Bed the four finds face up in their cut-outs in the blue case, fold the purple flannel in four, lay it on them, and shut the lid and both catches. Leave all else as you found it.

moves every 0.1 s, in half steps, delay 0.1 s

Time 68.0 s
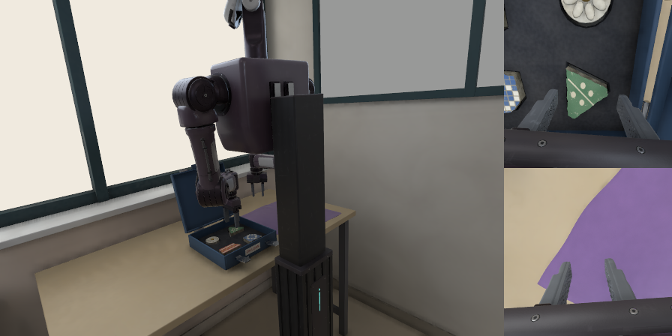C513 R503630623499600500600501491041e540567541 L470636552500600500443500582073e467568463

R495502450500518500500 L463490458500578500500
R495504450500516500500 L463500458498582500500
R497506450500516500500 L463500458500582500500
R497506450500518500500 L463500460500580500500
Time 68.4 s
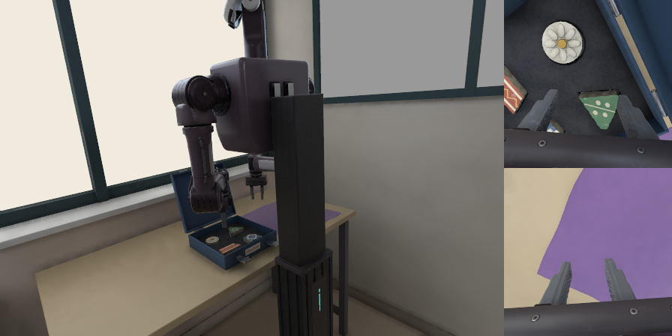C513 R502631612499600500598501479041e543568534 L462632544500600500499500600073e464569453

R495504448500518500500 L463500458500578500495
R495502448500518500500 L463498458500580500500
R497502450498516500500 L463500458500580500491
R497502450498516500500 L463500460500580500500
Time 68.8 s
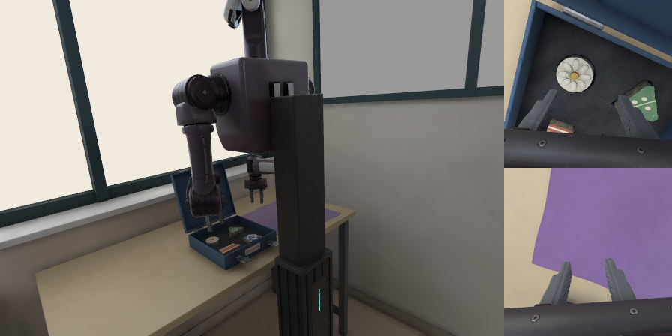C513 R501632601499600501594501465041e547569527 L454632535500600500557500582073e465569446

R495502450500518500500 L463500460500580502485
R495500450500518500500 L465500460500580502500
R497500450500516500500 L465498460498580500493
R497500452500516500500 L463500460498580500500e500502504
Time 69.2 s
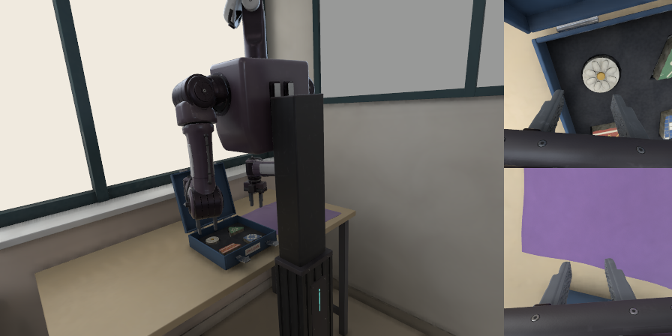C513 R500632590499600500588501453041e550569521 L446632526500600501594500533058e466568441

R497500450500518500500 L463500460500580500494e494502502
R497498450500518498500 L463500460500578500500e492500500
R495498452500516500500 L465500460500578500495e494500498
R497500456500514500500 L470498464500570500500e502500496
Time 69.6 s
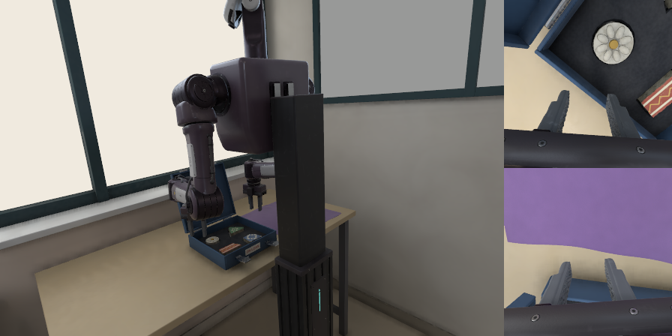C513 R499632580500600500581500442041e555568517 L438632517500600500596500472045e465568441

R498500464500512500500 L476498469498556500500e510502495
R501500480500508500500 L489500483498532502500e506500498
L498500496500510500500e502500498
Le500500502
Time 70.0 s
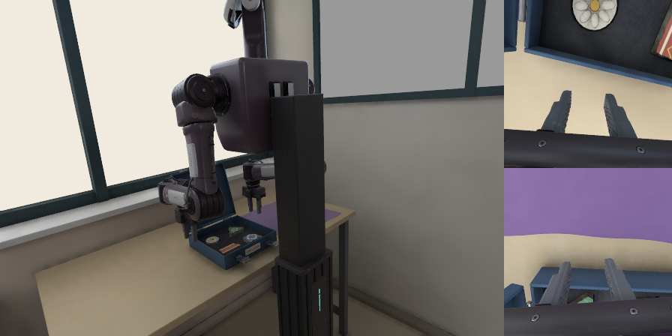C513 R498632572500600501576501435041e557568515 L432632511500600500576500435040e466568439

L502498500
hold
hold
hold
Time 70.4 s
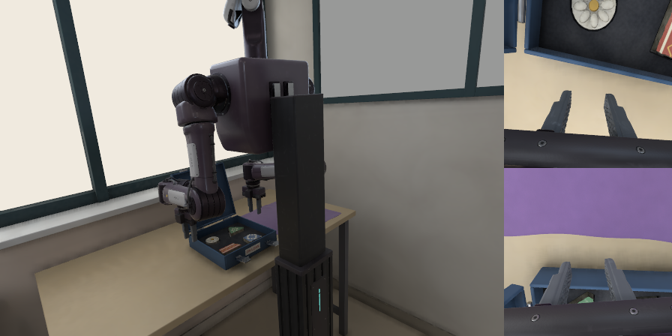C513 R498633572500600500576500435041e557567515 L432632511501600500576500435040e467568440

hold
R500498498 L504500500
hold
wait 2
B500499500
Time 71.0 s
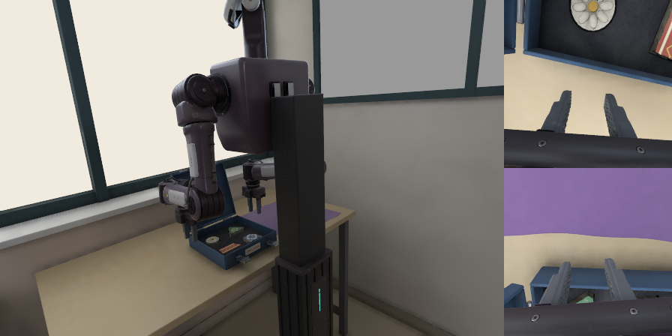C513 R498632572500600500576500435041e557567515 L432632512501600500576500435040e466568439

B499492498
B497482496
B495472494
B494464493
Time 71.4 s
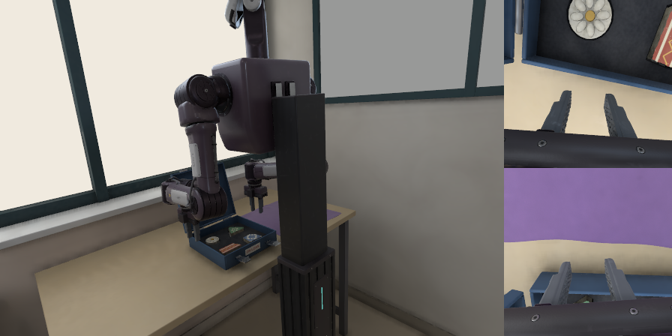C513 R502632575500600501575500434041e561567517 L436633514501600500576499435040e469568442

B493456491
B492450489
B490445488
B489442488
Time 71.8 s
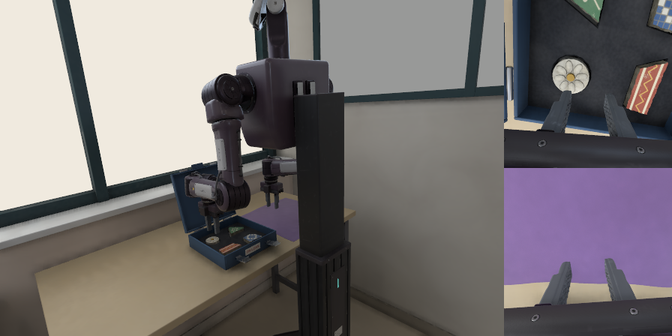C513 R524632586500600500573500432041e578567525 L456632528501600500574500432040e485568453

L502498498 B489439487
B490438487
R502500500 B490439487
B490441487
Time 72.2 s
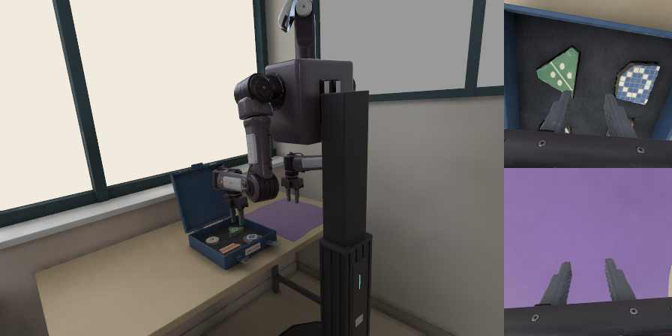C513 R552632600500600500570500429041e603567537 L482632545501600500571500429040e507568468

B490444488
B491449490
B492456491
B493463492
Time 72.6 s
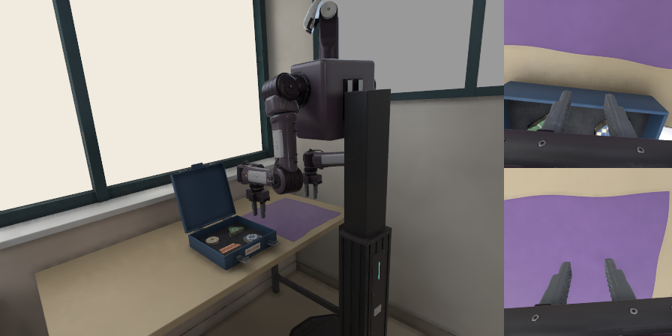C513 R577633612500600500568500427041e627567547 L505632559500600500568500427040e528568482

B495471493
B497479495
B498489498
hold
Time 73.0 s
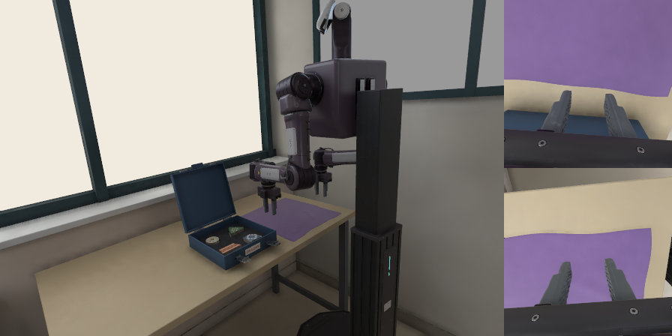C513 R590633617500600500567500425041e640567552 L517632565500600500567500426040e540568489

hold
hold
hold
hold
